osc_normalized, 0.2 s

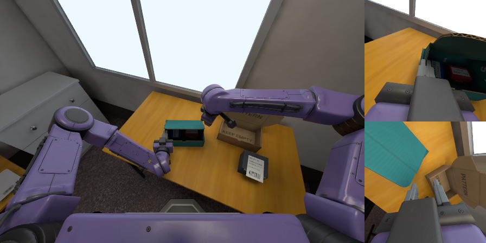R 492 -135 1004, 35 -15 -92, 73 -57 37, 42. L 495 95 874, 96 1 -28, 2 -100 2, 2. Base. Head 0 52. Camera 125 0 1457, 62 0 -79, 0 -100 0

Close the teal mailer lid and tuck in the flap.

[0.059, 0.183, 0.039, 0.050, 0.052, 0.387, -0.08, 0.000, 0.000, 0.000, 0.000, 0.000, 0.000, 1.00, 0.000, 0.000, 0.000, 0.000, 0.000]
